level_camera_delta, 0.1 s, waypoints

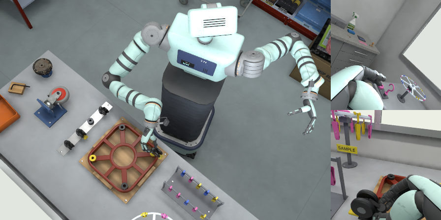R 0 1339 378, 40 79 -47, -76 0 -65, 14, tips 13 25 105, 17 51 105, 3 52 105. L 601 1128 438, -79 19 -58, -61 -13 79, 81, tips 13 10 103, 18 -89 104, 3 -89 105. Base. Camera 2313, 4 92 40, 100 -4 0

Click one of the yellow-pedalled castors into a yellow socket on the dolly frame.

R499525502499496497487t501508498i500494498m500499500 L500500500500500500500 B500501500
